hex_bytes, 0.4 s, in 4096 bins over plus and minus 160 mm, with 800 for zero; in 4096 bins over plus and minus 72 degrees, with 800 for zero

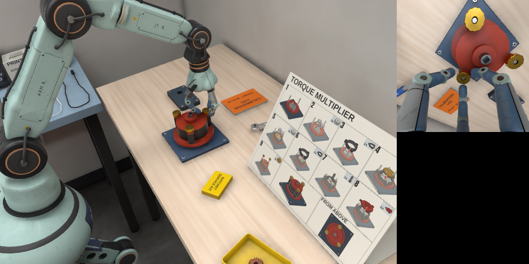R -69 692 988, 1 100 0, -58 0 81, 36, tips 0 -25 146, 22 13 147, -23 13 147. Base. Camera 791, -8 62 78, 99 14 0

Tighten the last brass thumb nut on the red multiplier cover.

80980181A7F37F7250C078008008008017F37FD800800800800800800
